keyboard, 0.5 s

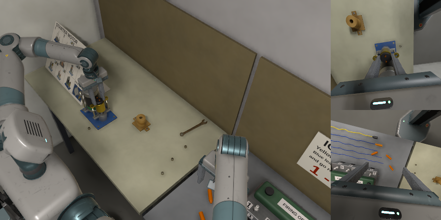R 173 885 406, 0 100 0, -72 0 69, 128. L -320 1051 964, 0 100 0, -75 0 -66, 39. Base. Camera 1202, 0 76 65, 100 -1 0

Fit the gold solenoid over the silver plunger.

L> f21 w1 x39
